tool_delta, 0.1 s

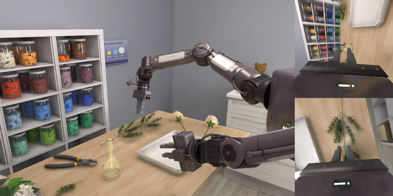R -48 420 1181, -15 94 -31, -60 16 78, 18. L 53 383 695, -63 35 69, 24 94 -26, 20. Camera 532, 0 28 96, 100 2 0

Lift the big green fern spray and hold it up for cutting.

R500500499500500500500 L511492525529496494500
